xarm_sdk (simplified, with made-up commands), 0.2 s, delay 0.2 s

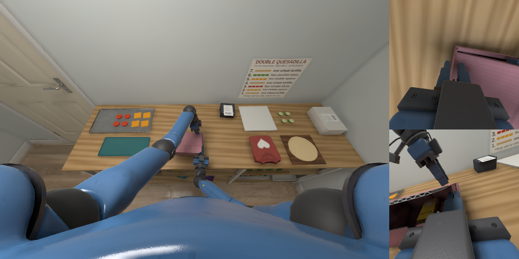R 479 -49 98, 100 -8 -5, -8 -99 -8, 2. L 610 -22 99, -1 -23 -97, -100 5 0, 20. Base. Head 0 57. Camera 99 0 910, 54 0 -84, 0 -100 0
right.set_servo_cartesian([478.8, -48.6, 97.7, -123.1, -84.7, -61.5])
right.set_gripper_position(18)
left.set_servo_cartesian([609.5, -22.2, 98.5, 179.8, -13.3, -92.8])
left.set_gripper_position(183)
base.move(0.0, 0.0, 0.0)
head.move(-0.1, 57.1)

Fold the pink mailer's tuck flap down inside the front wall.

right.set_servo_cartesian([479.0, -48.6, 97.5, -127.8, -84.4, -56.9])
right.set_gripper_position(217)
left.set_servo_cartesian([609.8, -22.1, 96.3, 179.9, -13.2, -92.7])
left.set_gripper_position(181)
base.move(0.0, -0.1, 0.0)
